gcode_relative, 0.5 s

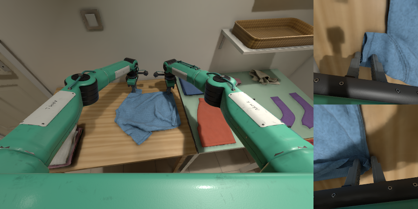R 759 -84 15, -6 0 -100, 99 12 -6, 23. L 778 159 15, -3 0 -100, -99 13 3, 21. Base. Head 0 53. Camera 129 0 693, 60 0 -80, 0 -100 0

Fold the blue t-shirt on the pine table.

T1 G91 G1 X-0.5 Y0.6 Z-0.3 A-0.1 B-0.3 C0.0 S17.6
T2 G91 G1 X0.3 Y0.1 Z0.1 A0.0 B-0.1 C-0.1 S16.6
